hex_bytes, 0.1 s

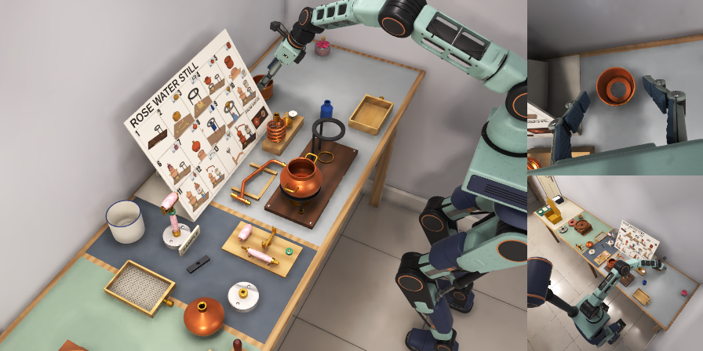R -4 1081 1450, -50 85 18, 35 0 94, 101. Base. Camera 1167, -1 74 68, 100 1 0

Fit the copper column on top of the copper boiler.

7E7800879800800800458800800800
